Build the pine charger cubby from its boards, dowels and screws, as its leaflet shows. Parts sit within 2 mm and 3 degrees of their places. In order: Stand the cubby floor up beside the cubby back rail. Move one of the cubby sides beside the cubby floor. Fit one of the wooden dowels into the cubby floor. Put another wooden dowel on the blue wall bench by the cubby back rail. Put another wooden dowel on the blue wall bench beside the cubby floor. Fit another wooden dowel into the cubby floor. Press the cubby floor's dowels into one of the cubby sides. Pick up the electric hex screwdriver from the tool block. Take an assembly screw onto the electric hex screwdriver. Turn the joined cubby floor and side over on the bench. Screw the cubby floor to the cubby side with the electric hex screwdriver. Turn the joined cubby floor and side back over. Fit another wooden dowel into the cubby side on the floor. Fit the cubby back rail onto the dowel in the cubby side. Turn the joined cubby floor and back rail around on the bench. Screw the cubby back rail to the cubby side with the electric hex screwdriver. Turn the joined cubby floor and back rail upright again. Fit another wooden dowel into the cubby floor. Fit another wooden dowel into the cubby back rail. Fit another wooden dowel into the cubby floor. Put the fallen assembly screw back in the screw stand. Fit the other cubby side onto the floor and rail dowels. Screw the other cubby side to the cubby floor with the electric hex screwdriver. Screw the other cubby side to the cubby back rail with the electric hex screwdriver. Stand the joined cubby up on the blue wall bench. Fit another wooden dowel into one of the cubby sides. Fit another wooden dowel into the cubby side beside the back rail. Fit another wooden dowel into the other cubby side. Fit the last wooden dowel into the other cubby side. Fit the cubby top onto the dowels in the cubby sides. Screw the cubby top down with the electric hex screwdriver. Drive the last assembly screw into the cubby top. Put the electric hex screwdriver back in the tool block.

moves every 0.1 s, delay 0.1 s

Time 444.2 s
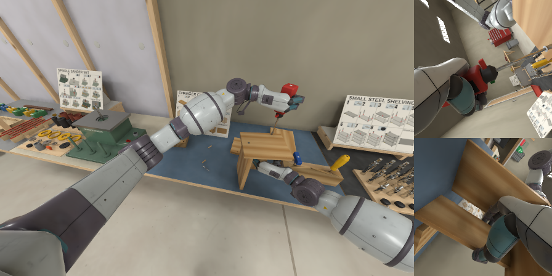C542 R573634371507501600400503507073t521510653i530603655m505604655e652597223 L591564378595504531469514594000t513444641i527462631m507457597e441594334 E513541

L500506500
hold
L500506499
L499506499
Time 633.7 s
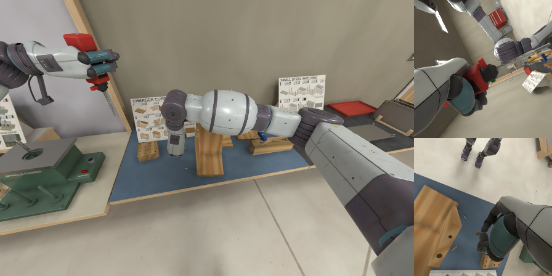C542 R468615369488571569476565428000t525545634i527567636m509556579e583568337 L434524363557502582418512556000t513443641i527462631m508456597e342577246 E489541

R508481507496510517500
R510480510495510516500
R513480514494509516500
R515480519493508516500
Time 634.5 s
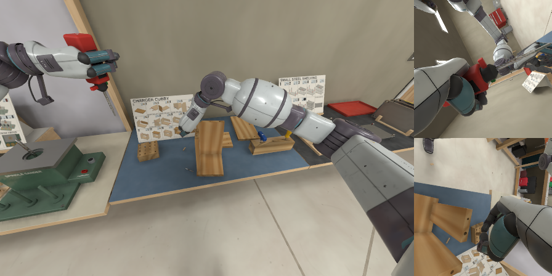C542 R479599383472575560435531431000t525545634i527567636m509556579e605574327 L434524363556502583418512556000t513443641i527462631m508456597e342577246 E489541

R526481541486504514500
R525484540488504513500
R518500528491503510500
R510515515495502505500
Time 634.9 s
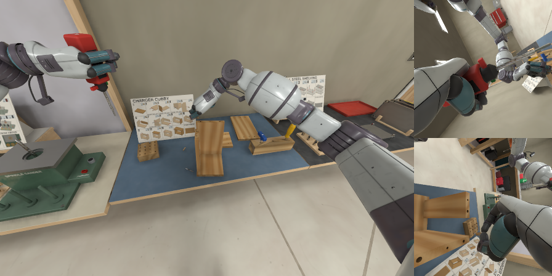C542 R490592398461579547427505432000t525545634i527567636m509556579e608575325 L434524364556503583418512556000t513443641i527462631m508456597e342577246 E489541

R503516505
Rt501506497i502493496
Rt500504498i501495497
hold
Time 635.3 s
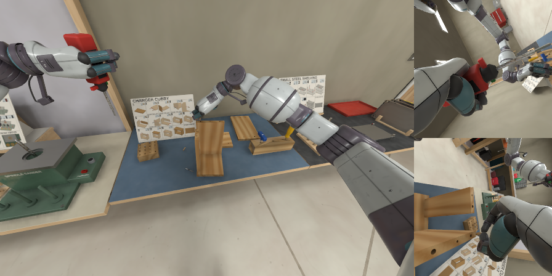C542 R491597401459579545426501432000t525545634i528567636m509556579e608578324 L434524364556502583418512556000t513443641i527462631m508456597e342577246 E489541

R502500500501500501500
R507502500502500503500m500500501
R512505499503500505500
R511507499504500506500
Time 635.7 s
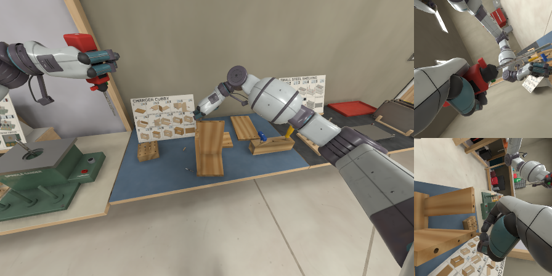C542 R493597401457577547426500433000t524545634i527567636m509556579e609579323 L434524364556502582418512556000t513443641i527462631m508456597e342577246 E489541

R508506500504500505500
R501505501
R495504501
hold
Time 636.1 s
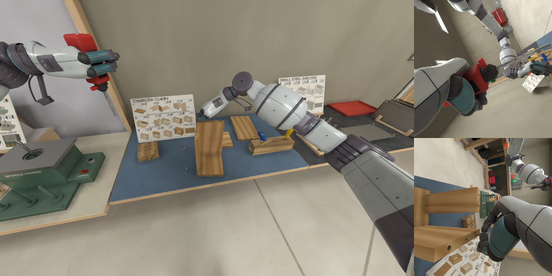C542 R495599401453573550426499432000t524545634i527567636m509556580e613583319 L434524364556502582418512556000t513443641i527462631m508456597e342577246 E489541

hold
R500500500
hold
hold
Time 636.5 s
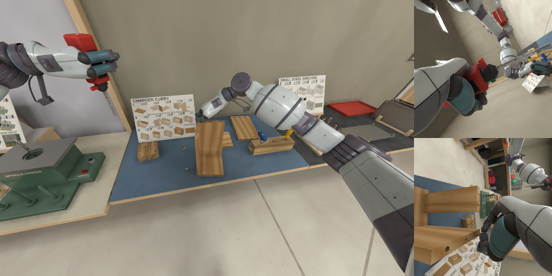C542 R494600401453573550426499432000t524545634i527567636m509556580e613583320 L434524364556502582418512556000t513443641i527462631m508456597e342577246 E489541

R499501500500500501500
R497502500e500499501
R496502501
R496501501
